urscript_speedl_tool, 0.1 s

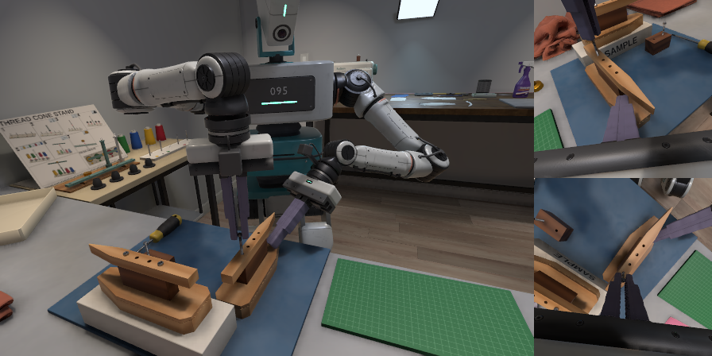R -64 276 434, 0 100 0, 100 0 8, 8. L -5 366 527, -64 59 -49, -60 1 80, 0. Camera 422, -2 38 92, 100 6 0

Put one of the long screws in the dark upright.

speedl(in_tool([-0.001, -0.001, 0.026, 0.00, 0.00, 0.00]), a=5) # right
rq_move(255) # right
speedl(in_tool([0.000, 0.000, 0.000, 0.00, 0.00, 0.00]), a=5) # left
rq_move(255) # left
